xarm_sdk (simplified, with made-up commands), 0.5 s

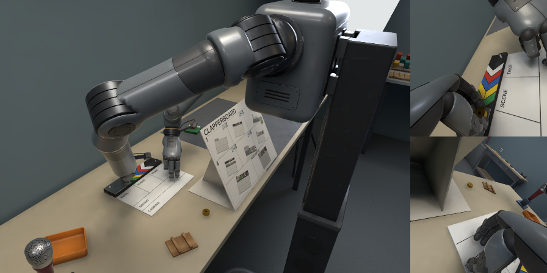R 427 -14 20, 0 0 -100, -50 87 0, 33, tips 17 22 124, 26 71 124, 6 72 125, -13 40 66. L 535 143 37, 0 1 -100, -71 70 1, 16, tips 17 -29 123, 25 -62 125, 6 -61 124, -14 -43 56. Base. Camera -115 779 711, 41 -77 -49, -87 -49 4
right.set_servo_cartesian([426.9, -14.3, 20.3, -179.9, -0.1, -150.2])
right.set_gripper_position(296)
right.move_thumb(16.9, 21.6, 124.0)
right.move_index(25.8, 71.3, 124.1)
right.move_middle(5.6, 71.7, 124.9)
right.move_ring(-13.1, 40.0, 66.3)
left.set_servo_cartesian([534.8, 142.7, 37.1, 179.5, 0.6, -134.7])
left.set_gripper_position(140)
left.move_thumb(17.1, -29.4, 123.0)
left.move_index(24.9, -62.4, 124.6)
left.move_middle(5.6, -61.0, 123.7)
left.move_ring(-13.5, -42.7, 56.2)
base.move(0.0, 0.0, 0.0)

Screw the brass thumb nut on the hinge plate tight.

right.set_servo_cartesian([426.5, -15.7, 14.1, -180.4, -0.3, -150.2])
right.set_gripper_position(299)
right.move_thumb(15.9, 21.3, 123.5)
right.move_index(25.7, 71.6, 124.2)
right.move_middle(5.6, 72.8, 124.5)
right.move_ring(-13.2, 40.0, 66.5)
left.set_servo_cartesian([534.3, 143.4, 35.8, 179.8, -0.3, -193.8])
left.set_gripper_position(7)
left.move_thumb(18.0, -42.8, 119.1)
left.move_index(23.9, -54.4, 122.2)
left.move_middle(5.6, -56.1, 121.5)
left.move_ring(-13.4, -42.7, 56.1)
